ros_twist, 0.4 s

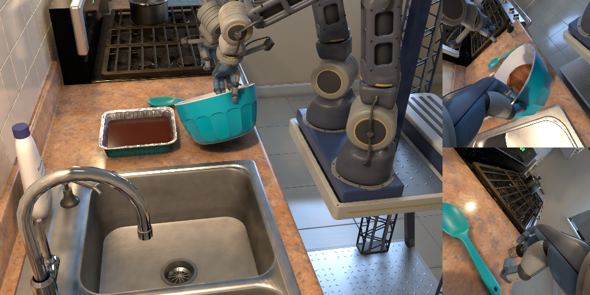R 567 -292 1042, 0 0 -100, 5 -100 0, 24, tips 14 14 91, 13 65 92, 5 37 62, -9 34 55. L 530 21 1089, -13 30 -94, -32 89 33, 0, tips 12 -33 104, 18 -43 105, 2 -43 105, -11 -46 102. Camera 711 1088 1654, -12 -83 -55, -99 14 0

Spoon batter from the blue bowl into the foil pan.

right_twist: {linear: {x: 0.000, y: 0.026, z: -0.089}, angular: {x: 0.00, y: 0.00, z: -0.33}}
right_gripper: {position: 0.024}
right_thumb: {thumb_x: 0.000, thumb_y: 0.000, thumb_z: 0.000}
right_index: {index_x: 0.001, index_y: -0.003, index_z: -0.001}
right_middle: {middle_x: 0.000, middle_y: 0.000, middle_z: 0.000}
right_ring: {ring_x: 0.000, ring_y: 0.000, ring_z: 0.000}
left_twist: {linear: {x: 0.023, y: -0.030, z: 0.043}, angular: {x: 0.39, y: 0.17, z: 0.00}}
left_gripper: {position: 0.000}
left_thumb: {thumb_x: 0.000, thumb_y: 0.000, thumb_z: 0.000}
left_index: {index_x: 0.000, index_y: 0.000, index_z: 0.000}
left_middle: {middle_x: 0.000, middle_y: 0.000, middle_z: 0.000}
left_ring: {ring_x: 0.000, ring_y: 0.000, ring_z: 0.000}
